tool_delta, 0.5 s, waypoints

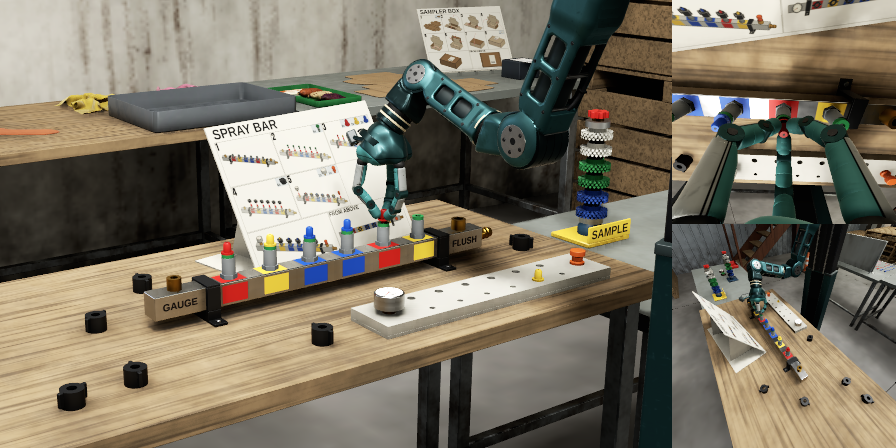R 87 523 1858, 0 100 0, 99 0 14, 8, tips 0 -12 152, 11 6 152, -11 6 152. Base. Camera 647, 0 28 96, 100 0 0

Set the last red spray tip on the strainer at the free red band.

R500500506499500502506t500496500i503502500m497502500 B500500500
